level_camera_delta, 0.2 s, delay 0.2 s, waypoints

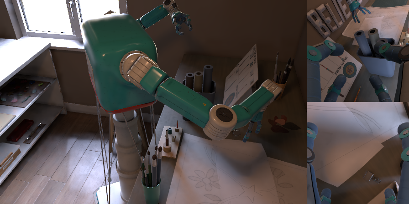R 352 832 949, -33 94 11, 7 -9 99, 126, tips 0 -73 123, 72 0 123, 0 72 123, -72 0 123. L 153 610 1527, 34 30 -89, -81 -38 -44, 58, tips 0 38 122, 34 0 122, 0 -34 122, -34 0 122. Base. Camera 1031, -2 59 81, 100 4 0

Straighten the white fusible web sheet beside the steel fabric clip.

R527583525489454478500i500500500m500500500r500500500 L499500500500500500512t500504500i507500501m500493501r492500501 B500500500
